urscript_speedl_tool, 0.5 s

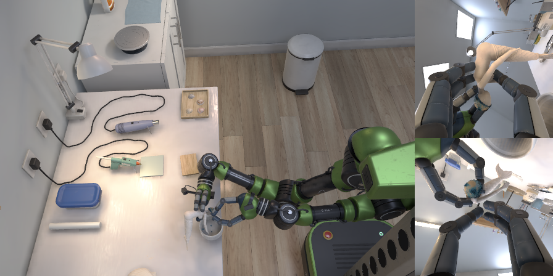R -39 1141 466, -96 19 -21, 28 48 -83, 0, tips 0 -9 145, 12 8 146, -12 6 146. L -98 1157 483, -9 -51 -86, -11 86 -50, 24, tips 0 21 145, 12 -21 146, -12 -20 145. Camera 2061, -5 82 57, 100 6 0

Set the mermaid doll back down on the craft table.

speedl(in_tool([-0.029, 0.012, -0.015, 0.11, -0.09, -0.49]), a=5) # right
rq_move(255) # right
set_thumb([0.000, 0.000, 0.000]) # right
set_index([0.000, 0.000, 0.000]) # right
set_middle([0.000, 0.000, 0.000]) # right
speedl(in_tool([-0.020, -0.048, 0.016, 0.27, 0.05, 0.21]), a=5) # left
rq_move(236) # left
set_thumb([0.000, 0.000, 0.000]) # left
set_index([0.000, 0.000, 0.000]) # left
set_middle([0.000, 0.000, 0.000]) # left
